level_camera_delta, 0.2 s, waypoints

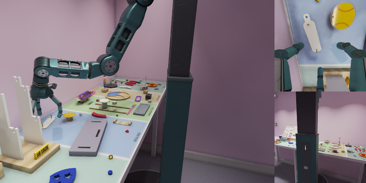R -413 370 773, 3 100 -3, 72 -5 -69, 104, tips 0 -60 153, 52 30 153, -52 30 153. Base. Camera 428, 1 30 95, 100 -3 0

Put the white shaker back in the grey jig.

R489515502502475504469t500512500i484490496m516490496 B501500501
